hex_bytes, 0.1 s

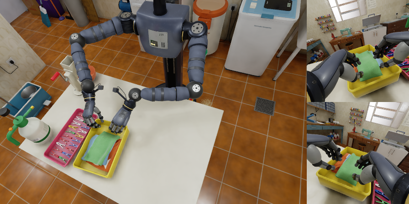R -411 880 436, 35 84 -41, -28 -32 -91, 24, tips 15 27 124, 21 66 126, 4 66 125, -13 66 122, -28 69 109. L -329 880 412, -52 84 -14, 28 32 90, 23, tips 15 -28 125, 21 -66 125, 4 -66 125, -13 -66 122, -27 -69 109. Base. Camera 1879, -10 84 53, 99 12 0

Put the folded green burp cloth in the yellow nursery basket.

85C8047A38187FE80DC0E8008008008008008008008008008008008008008008007EB7F676B7DD7F97F0C29800800800800800800800800800800800800800800800800800800
